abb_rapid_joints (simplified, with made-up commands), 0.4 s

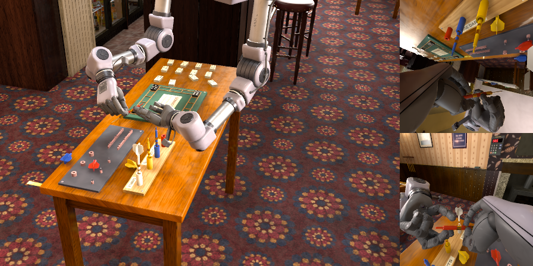R joints 5 -2 83 -130 72 145, 436 -3 199, -26 51 -82, 81 58 10, 0, tips 12 40 108, 21 53 110, 5 45 62, -12 43 56, -28 40 51. L joints 2 3 65 -96 90 -66, 405 18 216, 41 -87 28, 61 49 62, 16, tips 15 -31 125, 22 -62 125, 5 -63 125, -11 -40 66, -27 -37 59. Torso joints 657. Base. Camera 1235 1061 940, -63 -58 -52, -69 73 2
T_ROB_R: MoveAbsJ [5.0,-1.8,83.3,-129.7,72.4,145.4], v10, fine, tool0;
T_ROB_R: g_MoveTo 0.0;
T_ROB_R: Set_thumb [12.4,39.6,107.6];
T_ROB_R: Set_index [21.4,53.1,109.8];
T_ROB_R: Set_middle [5.0,44.6,62.4];
T_ROB_R: Set_ring [-11.8,43.2,56.2];
T_ROB_R: Set_little [-27.7,39.9,51.0];
T_ROB_L: MoveAbsJ [1.8,2.6,65.4,-96.3,89.8,-65.5], v10, fine, tool0;
T_ROB_L: g_MoveTo 16.3;
T_ROB_L: Set_thumb [15.2,-31.3,124.6];
T_ROB_L: Set_index [21.8,-62.1,125.0];
T_ROB_L: Set_middle [5.0,-63.2,125.3];
T_ROB_L: Set_ring [-11.3,-40.2,65.7];
T_ROB_L: Set_little [-27.0,-37.4,59.0];
Set_torso [656.7];
Set_base [0.0,0.0,0.0];

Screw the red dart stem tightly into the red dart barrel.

T_ROB_R: MoveAbsJ [16.9,-2.5,66.5,-126.2,86.1,133.8], v200, fine, tool0;
T_ROB_R: Set_thumb [21.1,55.4,97.9];
T_ROB_R: Set_index [20.4,36.2,97.9];
T_ROB_R: Set_middle [5.0,45.6,62.4];
T_ROB_R: Set_ring [-11.8,43.2,55.2];
T_ROB_R: Set_little [-27.7,40.9,50.1];
T_ROB_L: MoveAbsJ [3.2,-1.9,48.0,-77.9,91.5,-91.2], v200, fine, tool0;
T_ROB_L: g_MoveTo 15.8;
T_ROB_L: Set_thumb [15.1,-31.4,124.6];
T_ROB_L: Set_index [21.4,-62.1,125.0];
T_ROB_L: Set_middle [5.0,-62.8,125.5];
T_ROB_L: Set_ring [-11.5,-40.2,65.8];
T_ROB_L: Set_little [-27.3,-37.5,58.7];
Set_base [0.3,-0.2,0.0];
